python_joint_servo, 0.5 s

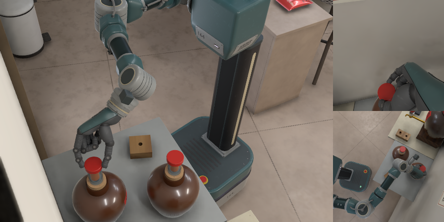R joints 98 -4 -89 67 -133 75 -50, 690 215 246, 42 52 -75, 78 -63 0, 24, tips 16 21 124, 15 75 125, 7 45 63, -10 42 56, -22 41 51. Torso joints 592. Base. Camera 918 738 1059, -44 -50 -75, -77 64 3
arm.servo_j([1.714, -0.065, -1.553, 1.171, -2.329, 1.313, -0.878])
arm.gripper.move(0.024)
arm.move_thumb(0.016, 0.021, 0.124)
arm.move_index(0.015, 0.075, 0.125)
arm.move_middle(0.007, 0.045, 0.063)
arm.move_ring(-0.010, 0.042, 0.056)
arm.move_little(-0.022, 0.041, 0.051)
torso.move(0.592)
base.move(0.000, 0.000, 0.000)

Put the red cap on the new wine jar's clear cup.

arm.servo_j([1.701, -0.062, -1.564, 1.178, -2.341, 1.305, -0.865])
arm.gripper.move(0.009)
arm.move_thumb(0.016, 0.027, 0.123)
arm.move_index(0.016, 0.069, 0.124)
arm.move_ring(-0.011, 0.042, 0.056)
arm.move_little(-0.021, 0.041, 0.051)
